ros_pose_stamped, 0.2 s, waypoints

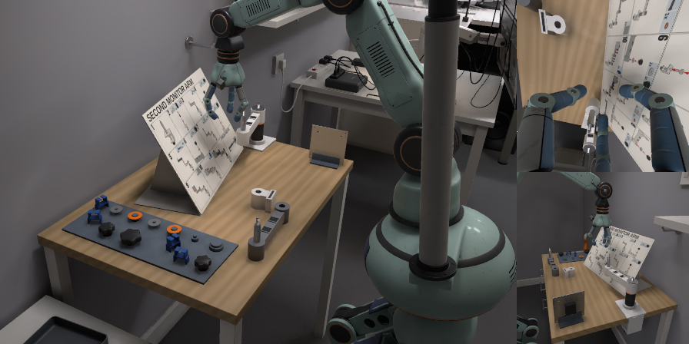R 512 -79 992, 1 0 -100, 98 -22 1, 55, tips 0 -36 147, 31 18 147, -31 18 146. Base. Camera -130 1076 1529, 37 -80 -48, -90 -44 5
pose: {position: {x: 0.5119, y: -0.0793, z: 0.9923}, orientation: {x: 0.781, y: 0.625, z: 0.000, w: 0.003}}
gripper: {position: 0.0555}
thumb: {thumb_x: 0.0000, thumb_y: -0.0356, thumb_z: 0.1466}
index: {index_x: 0.0309, index_y: 0.0182, index_z: 0.1467}
middle: {middle_x: -0.0308, middle_y: 0.0180, middle_z: 0.1464}
base: {forward: 0.0000, left: 0.0000, turn_left: 0.000}

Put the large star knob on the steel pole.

pose: {position: {x: 0.5044, y: -0.0256, z: 0.9859}, orientation: {x: 0.695, y: 0.719, z: 0.000, w: -0.002}}
gripper: {position: 0.0554}
thumb: {thumb_x: 0.0000, thumb_y: -0.0353, thumb_z: 0.1465}
index: {index_x: 0.0310, index_y: 0.0184, index_z: 0.1467}
middle: {middle_x: -0.0303, middle_y: 0.0176, middle_z: 0.1463}
